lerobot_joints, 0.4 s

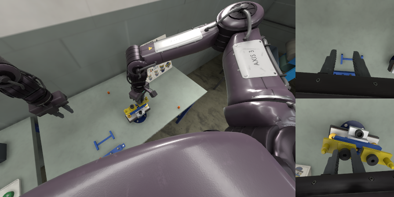R joints 107 25 -112 109 -71 9 135, 426 -71 183, 0 0 -100, -62 78 0, 23. L joints 128 60 -130 113 -77 14 -22, 435 304 231, 0 0 -100, 33 -94 0, 34. Torso joints 801. Base. Camera 122 -19 678, 52 -16 -84, -30 -96 0
{"right_j1.pos": 106.9, "right_j2.pos": 24.7, "right_j3.pos": -112.3, "right_j4.pos": 109.1, "right_j5.pos": -70.8, "right_j6.pos": 9.3, "right_j7.pos": 134.5, "right_grip.pos": 21, "left_j1.pos": 127.9, "left_j2.pos": 59.9, "left_j3.pos": -130.3, "left_j4.pos": 113.4, "left_j5.pos": -76.8, "left_j6.pos": 14.0, "left_j7.pos": -21.8, "left_grip.pos": 31, "t1.pos": 800.6, "forward.pos": 0.0, "left.pos": 0.0, "turn_left.pos": 0.0}

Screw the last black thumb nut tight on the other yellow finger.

{"right_j1.pos": 107.2, "right_j2.pos": 24.6, "right_j3.pos": -112.6, "right_j4.pos": 109.3, "right_j5.pos": -70.6, "right_j6.pos": 9.4, "right_j7.pos": 140.2, "right_grip.pos": 0, "left_j1.pos": 128.0, "left_j2.pos": 60.0, "left_j3.pos": -130.2, "left_j4.pos": 113.4, "left_j5.pos": -76.8, "left_j6.pos": 14.0, "left_j7.pos": -21.8, "left_grip.pos": 31, "t1.pos": 800.4, "forward.pos": 0.0, "left.pos": 0.1, "turn_left.pos": 0.0}
